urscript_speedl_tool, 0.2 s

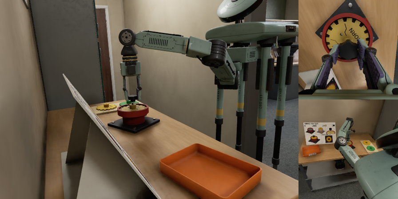R -83 184 883, 0 100 0, 98 0 18, 39. Camera 317, -1 22 97, 100 5 0

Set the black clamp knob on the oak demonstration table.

speedl(in_tool([-0.081, 0.071, -0.060, -0.01, 0.00, 1.01]), a=5)
rq_move(254)
